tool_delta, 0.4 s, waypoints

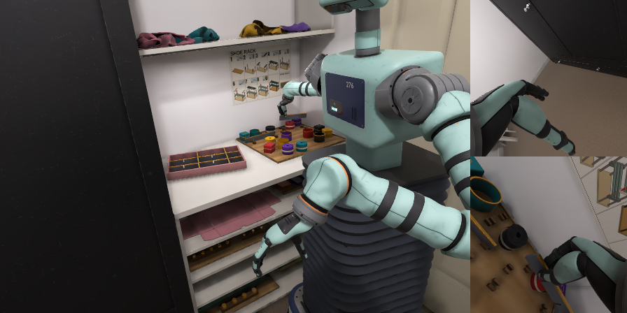R 248 481 1648, 18 98 10, -48 0 88, 0, tips 12 32 105, 17 45 105, 3 45 106. L 54 427 439, 0 100 0, 97 0 24, 81, tips 13 10 103, 18 -89 104, 3 -90 105. Base. Camera 590, -4 40 92, 100 9 0

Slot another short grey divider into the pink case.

R649448464491496459499t501512496i500494498m500495498 L500500500500500500500 B500500500
